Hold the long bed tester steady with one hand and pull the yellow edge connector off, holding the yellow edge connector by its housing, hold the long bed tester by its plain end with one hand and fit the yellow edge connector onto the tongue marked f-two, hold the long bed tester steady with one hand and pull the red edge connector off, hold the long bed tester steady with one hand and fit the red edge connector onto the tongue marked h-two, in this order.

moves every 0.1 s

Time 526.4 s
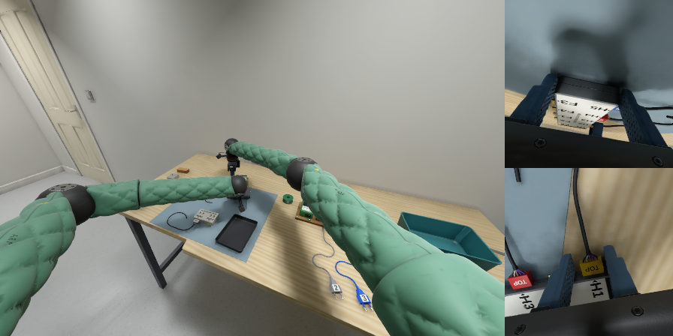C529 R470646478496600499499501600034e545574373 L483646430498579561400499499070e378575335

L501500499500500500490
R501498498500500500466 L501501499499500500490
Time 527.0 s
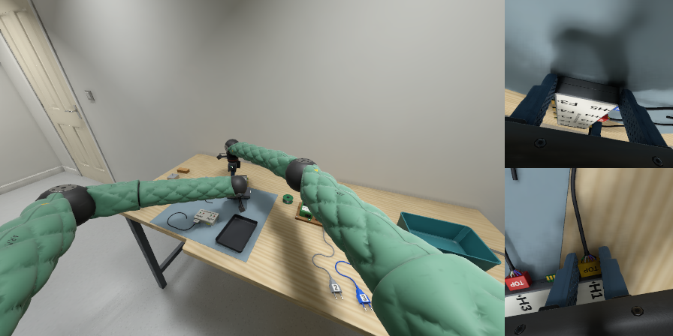C529 R470647478496600499499501600023e544574374 L483646431498579561400499499070e378576335

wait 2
R501500497
R501501497 L501505499499501500500
R499501497 L501505499499503500500
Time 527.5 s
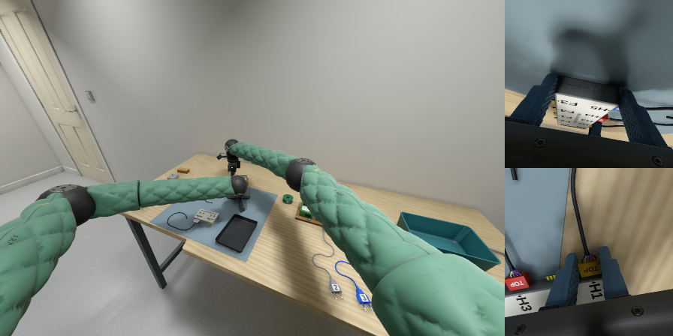C529 R470647478496600500499500600023e544575374 L483646431498579561400499499070e378576335

R497501496 L502505499499504500500
R494501496
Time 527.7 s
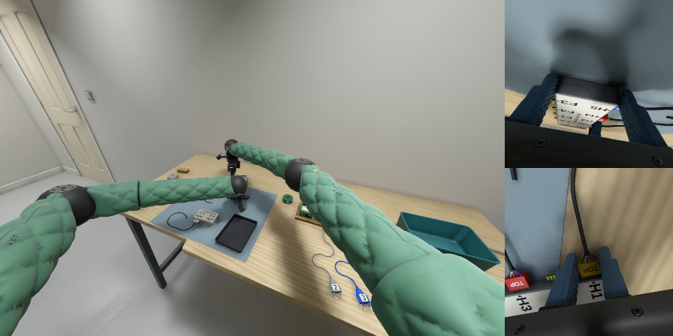C529 R470647478497600500499500600023e543575374 L483646431498579561400499498070e378576335

R492501496 L503505499499505500500
R491501496
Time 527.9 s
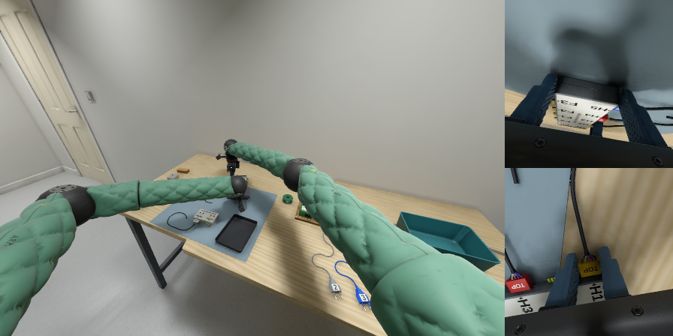C529 R469647478497600499499500600023e541575374 L483646431498579561400499498070e378576335

R490501496
R493500496 L502505499499503500500
